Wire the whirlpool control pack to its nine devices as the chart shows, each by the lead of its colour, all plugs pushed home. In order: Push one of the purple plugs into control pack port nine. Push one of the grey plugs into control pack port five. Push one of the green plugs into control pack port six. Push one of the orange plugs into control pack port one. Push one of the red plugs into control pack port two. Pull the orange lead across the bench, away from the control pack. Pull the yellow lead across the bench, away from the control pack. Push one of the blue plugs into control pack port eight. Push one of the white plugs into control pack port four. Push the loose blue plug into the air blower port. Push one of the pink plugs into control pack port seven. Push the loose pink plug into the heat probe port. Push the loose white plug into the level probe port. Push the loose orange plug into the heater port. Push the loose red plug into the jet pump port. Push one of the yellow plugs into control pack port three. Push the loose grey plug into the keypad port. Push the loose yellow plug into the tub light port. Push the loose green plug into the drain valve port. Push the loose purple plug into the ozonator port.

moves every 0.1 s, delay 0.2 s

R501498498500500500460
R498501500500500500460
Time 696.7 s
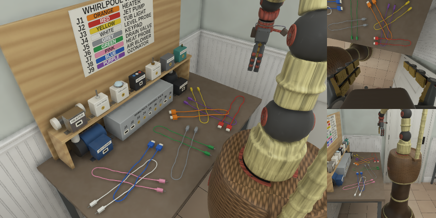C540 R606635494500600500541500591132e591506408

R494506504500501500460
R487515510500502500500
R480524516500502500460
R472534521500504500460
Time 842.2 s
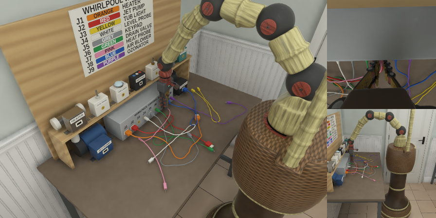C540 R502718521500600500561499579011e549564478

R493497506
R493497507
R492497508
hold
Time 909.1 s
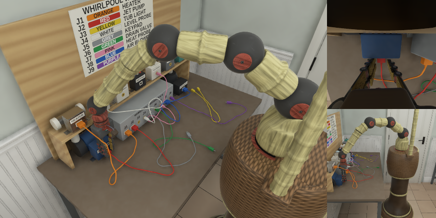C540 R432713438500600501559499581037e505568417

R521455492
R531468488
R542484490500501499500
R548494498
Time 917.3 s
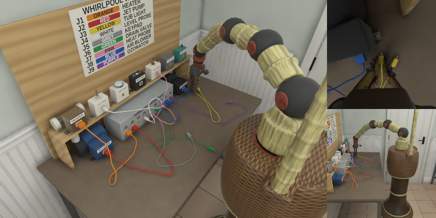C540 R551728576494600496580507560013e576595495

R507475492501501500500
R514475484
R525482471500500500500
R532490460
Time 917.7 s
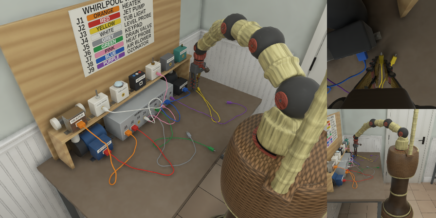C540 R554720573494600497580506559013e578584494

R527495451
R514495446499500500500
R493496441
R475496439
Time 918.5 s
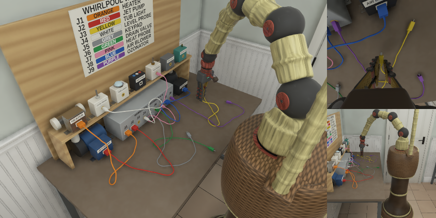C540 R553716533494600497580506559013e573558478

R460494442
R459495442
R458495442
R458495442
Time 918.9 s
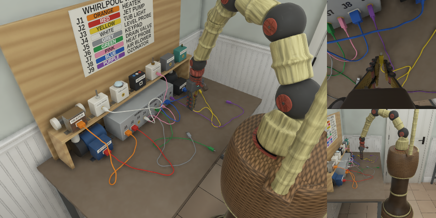C540 R534715507494600497580506559013e561552466

R458495442
R458495442
R456495444
R454496448
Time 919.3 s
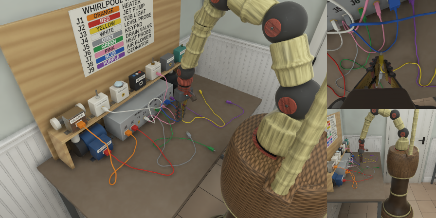C540 R517714484495600497580506559013e548548453

R451499457
R449500469499499500500
R452498489500494499500
R458494508501489499500
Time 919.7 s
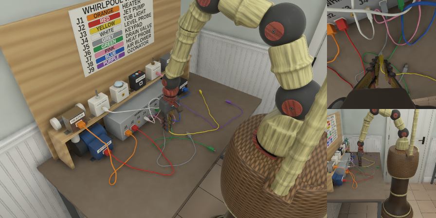C540 R497713466495600497580506560013e535548441

R466492525502485498500
R472494533503484498500
R478503531503488498500
R482512523502494499500
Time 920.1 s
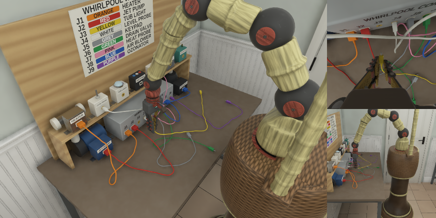C540 R481712474499600499567502574013e529553442

R488515513
R492511507501499501500
R496505504
R497500503
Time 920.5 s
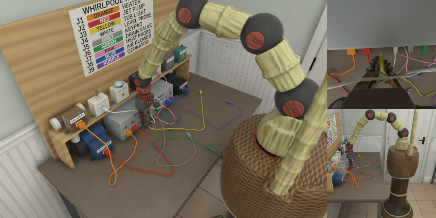C540 R476717480501600500563500578013e525561445

R499498503
R499498502
hold
hold
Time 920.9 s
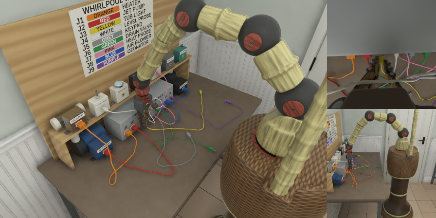C540 R474718482500600501563500578013e524562445

hold
hold
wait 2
R502499502
hold
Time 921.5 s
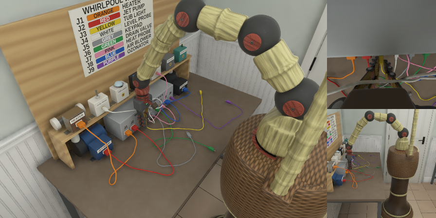C540 R474718482500600501563500578013e524562445

hold
hold
hold
hold
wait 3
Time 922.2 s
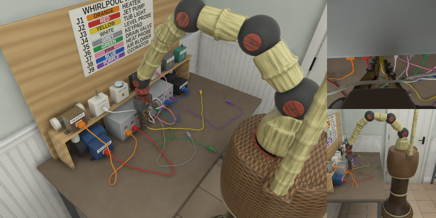C540 R474718482500600501563500578013e524562446

R500497502500499500500
R497496503500499499500
R496496503500499499500
R497498502
R499499502
R499498502
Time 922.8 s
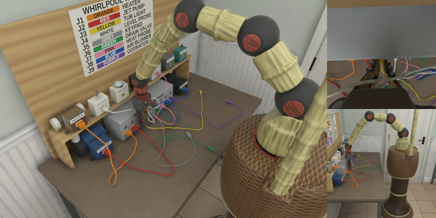C540 R473717483501600501562499579013e523563446

R498497503
R497497504
R495497506
R494497507
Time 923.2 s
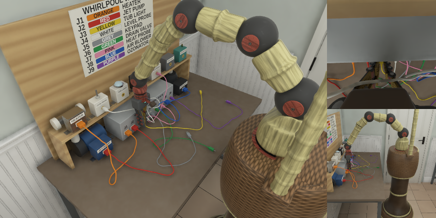C540 R472717484501600500562499579013e523564446

R493497507
R493497507
R493497507
hold
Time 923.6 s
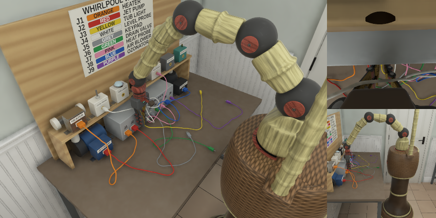C540 R471717484502600499562499579013e522565447

R499497503
R501498501
R503498500
R504498499
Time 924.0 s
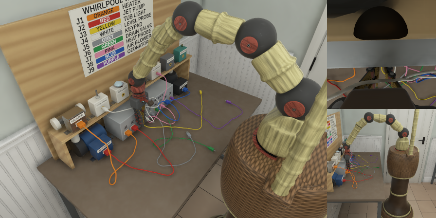C540 R470718485502600500561499579013e522565447

hold
hold
R504498499500500500514
Re493503505
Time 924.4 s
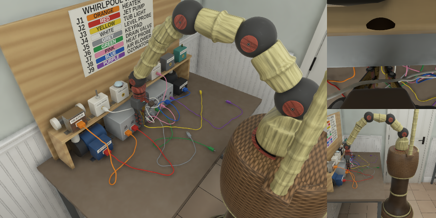C540 R470718485500600501561499579013e523564446

hold
hold
hold
hold
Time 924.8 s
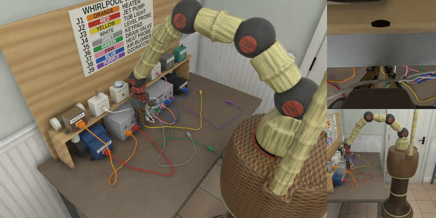C540 R470718485500600501561499579014e523563447

hold
hold
R500495500
R500488501
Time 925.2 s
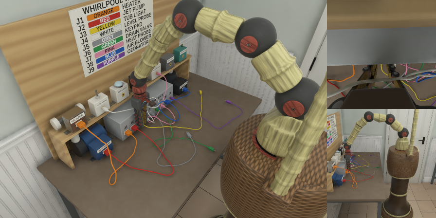C540 R471718485501600501561499579027e523564447

R504483496
R514483488
R525489477
R536496468
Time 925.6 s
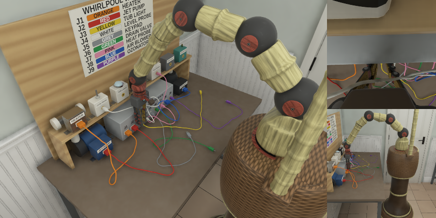C540 R472713483500600501561499579027e524558445

R546502465499503499500
R554503470499507500500
R559501482499513500500
R562500493499518500500
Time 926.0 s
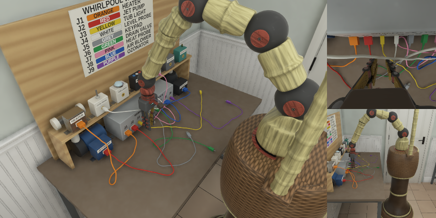C540 R486713471501600501563499577027e530550441

R562498502499521500500
R562498506499522499500
R558499507500520499500
R553501507500517499500
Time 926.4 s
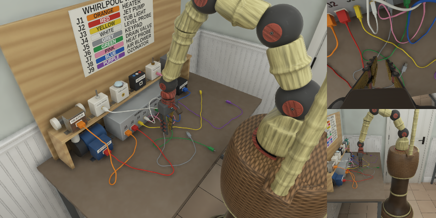C540 R514713469499600500583501555027e541544445

R544505505500512499500
R533510505500507499500
R522514502500503499500
R511514501
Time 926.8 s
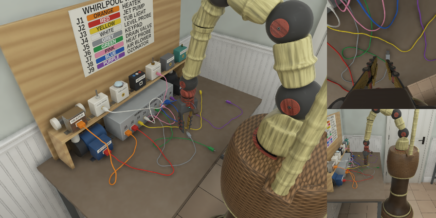C540 R533715471500600499592500539027e550544451

R503509501
hold
hold
hold
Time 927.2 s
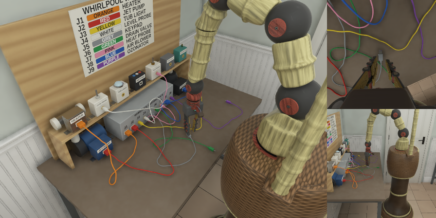C540 R535720471500600499592500538027e550548453

hold
hold
R500499499
hold
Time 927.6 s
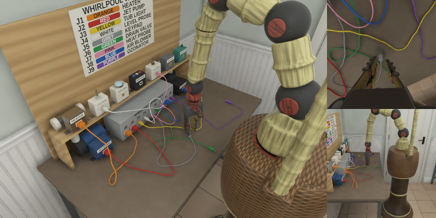C540 R535720471500600500592500538027e550547453

hold
hold
R500505498
R500510496
R500512496
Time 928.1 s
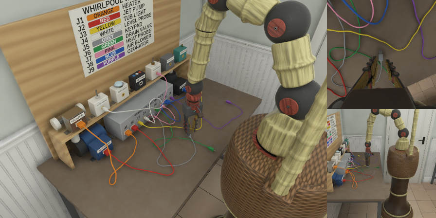C540 R535720471500600500592500538027e550548453

R499509499501500501500
R500508500
R501508500
R501507500
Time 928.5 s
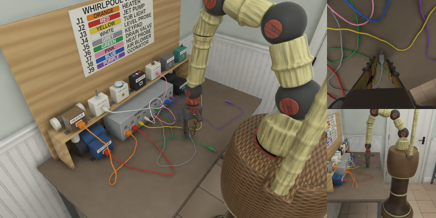C540 R535726470500600500592500538027e548552455

R501504499
R500501499
hold
hold
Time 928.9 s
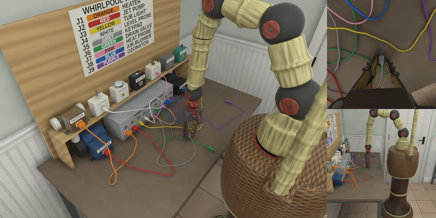C540 R535728470500600500592500538027e547555456

hold
R501499500500500500473
hold
hold
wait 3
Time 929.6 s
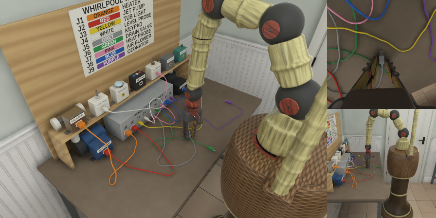C540 R535728470500600500592500538023e547555456

hold
hold
hold
hold
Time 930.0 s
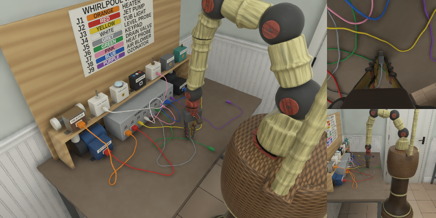C540 R535728470500600500592500538016e547555456

R501494499
R501487499
R499476499
R498464500
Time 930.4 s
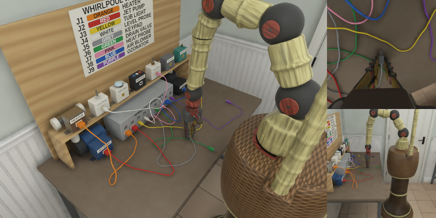C540 R535727470500600500592500538016e547553455

R491453506500497500500
R482447514500493500500
R474445520499489500500
R469447524499487499500
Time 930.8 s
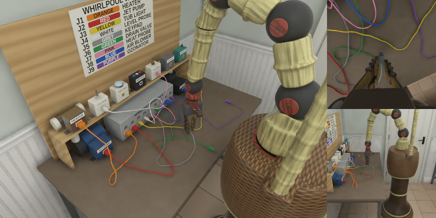C540 R532712472499600501591500541016e552539448

R468450524499485499500
R469454523500485500500
R477463518500488500500
R487477510500493500500
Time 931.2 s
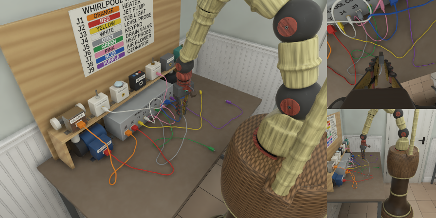C540 R518689483500600500580500559015e555529442

R495490504500497500500
R499496501
hold
hold
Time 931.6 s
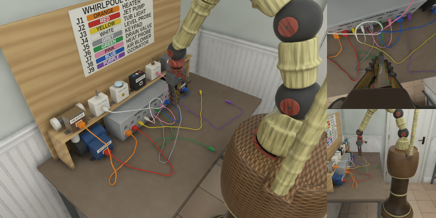C540 R514683486500600500576500565015e555527441

hold
R496493504500497500500
R490487509500494500500
R482478514500492500500
R477474516500491500500
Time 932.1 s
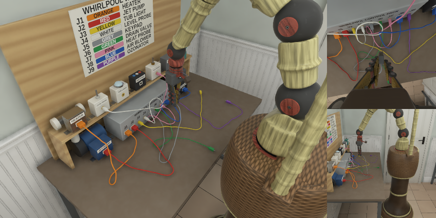C540 R513681487500600500575500567015e555527441

R467472520500490501500
R459475524500491501500
R455485525500494500500
R456495524500497500500
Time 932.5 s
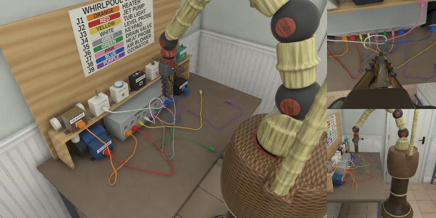C540 R499671496500600500564500577015e552527442

R463503521
R472503517
R483503512
R489500508
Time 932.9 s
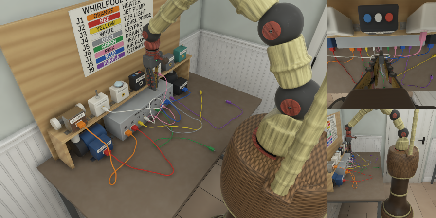C540 R484671505501600499562500578015e543536447

R494500505
R496499504
R498499502
R499498502
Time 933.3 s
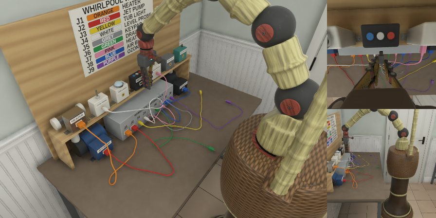C540 R479672508500600500562500578015e541539449

R500499500
hold
hold
hold
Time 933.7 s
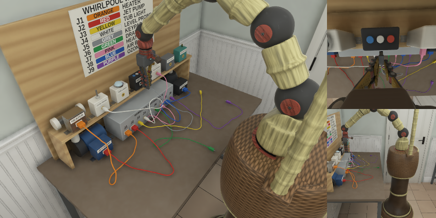C540 R479672509500600500562500578015e541539449

hold
R500499502
R498499503501500500500
R497499504
R497498502
R498498502
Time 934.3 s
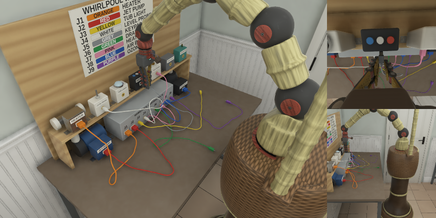C540 R478672510500600501562499578015e540540449

R498497502
R498498503
R497498503
R496498504
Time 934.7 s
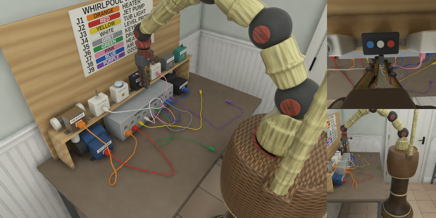C540 R476672511500600501562499578015e539541450

R495498505
R494498506
R493497506
R492497507
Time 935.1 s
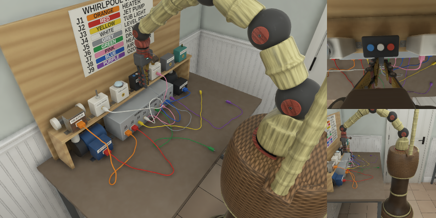C540 R475672512501600500562499578015e538543451

R491497508
hold
R495497505
R498498503
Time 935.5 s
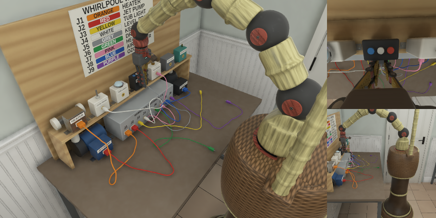C540 R474672513502600499562500578015e537545452

R501498500
R502499499
R503499498
hold
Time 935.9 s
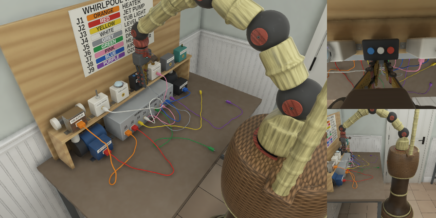C540 R474672513500600500562500579015e537544451

R503499498500500500500
hold
hold
R503498498500500500511
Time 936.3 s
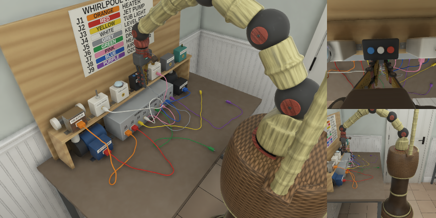C540 R474672513500600501562499579015e538543451

hold
hold
hold
hold
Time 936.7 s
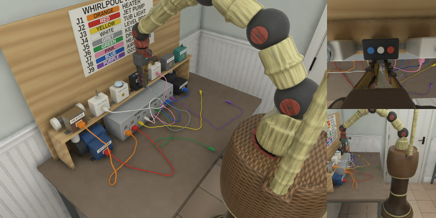C540 R474672513500600501562499579015e538542451

hold
hold
hold
R500496501
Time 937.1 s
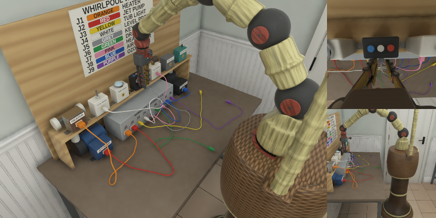C540 R475672512500600501562499579027e538542451

R501488501
R507483497
R519483490
R533489482
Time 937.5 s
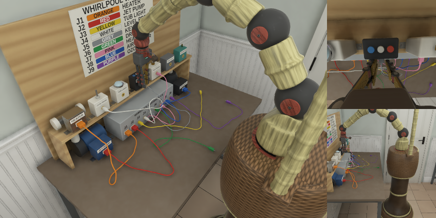C540 R474670513500600501562499579027e539540450

R546493476500501500500
R552498476500503500500
R553502480499506500500
R551508493499509499500
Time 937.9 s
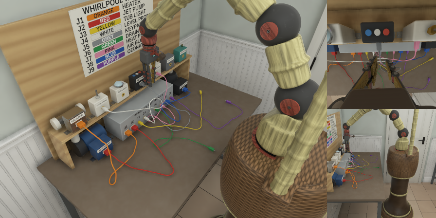C540 R491666504499600502563499577027e549529444

R550515509499510499500
R547521525499512499500
R543524537499514499500
R539526543500515499500
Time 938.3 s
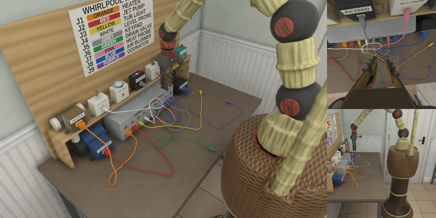C540 R509671504499600501572500570027e558527446

R536526545501516500500
R535526545501517500500
R534525545501517500500
R534526545501517499500
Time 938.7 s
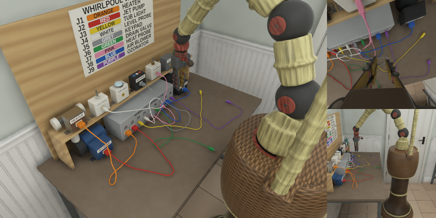C540 R525682521499600500585501552027e563537460

R534526546501517499500
R533526546501516500500
R533526546501515500500
R534525545501514500500
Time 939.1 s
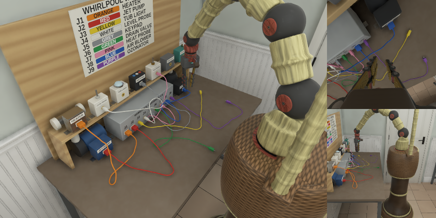C540 R539693540500600499595500530027e569550474

R533525545502514500500
R531525542502512500500
R527525538501509499500
R522524530501506499500
